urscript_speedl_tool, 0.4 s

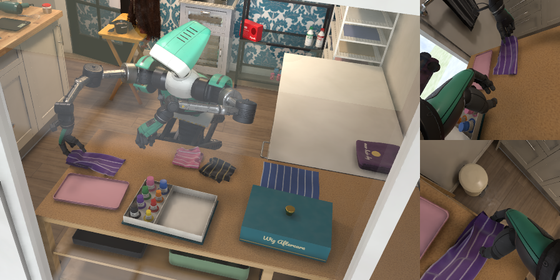R -512 1158 1432, 61 78 -13, -76 62 16, 57, tips 15 10 124, 24 81 125, 6 83 125, -10 40 66, -22 39 59. L -197 1059 1393, 0 100 0, 93 0 37, 17, tips 15 -31 124, 24 -63 125, 7 -62 125, -10 -41 66, -21 -39 59. Base. Camera 1993, 4 59 81, 100 -7 0

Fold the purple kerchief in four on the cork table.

speedl(in_tool([0.002, 0.011, 0.000, -0.06, -0.01, 0.01]), a=5) # right
rq_move(139) # right
set_thumb([0.000, 0.012, 0.000]) # right
set_index([0.000, -0.014, 0.000]) # right
set_middle([0.000, -0.016, 0.000]) # right
set_ring([0.000, 0.000, 0.000]) # right
set_little([0.000, 0.000, 0.000]) # right
speedl(in_tool([0.000, 0.000, 0.000, 0.00, 0.00, 0.00]), a=5) # left
rq_move(212) # left
set_thumb([0.000, 0.000, 0.000]) # left
set_index([0.000, 0.000, 0.000]) # left
set_middle([0.000, 0.000, 0.000]) # left
set_ring([0.000, 0.000, 0.000]) # left
set_little([0.000, 0.000, 0.000]) # left
set_base([0.000, 0.000, 0.000])
